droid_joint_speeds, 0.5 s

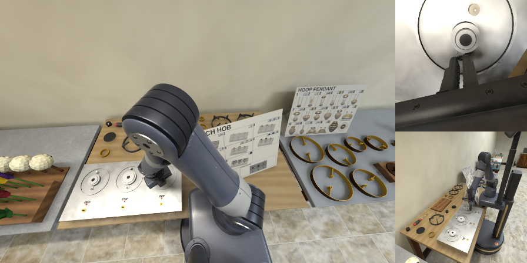R joints -63 40 111 0 28 32, 218 309 79, 0 0 -100, 51 -86 0, 8. Torso joints 582. Base. Camera 13 149 778, 59 -5 -81, -9 -100 0

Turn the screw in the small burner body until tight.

[-0.02, 0.02, -0.04, -0.01, 0.03, 2.24, 0.95, 0.000, 0.000, 0.000, 0.000]
